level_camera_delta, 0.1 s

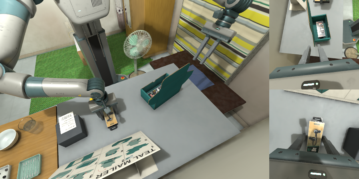R -184 645 304, 0 100 0, -92 0 -39, 78. L 312 428 502, -35 90 -26, -59 0 81, 32. Base. Camera 661, -5 80 60, 100 6 0

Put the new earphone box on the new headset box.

R500500500500500500476 L500500500500500500500 B500500500
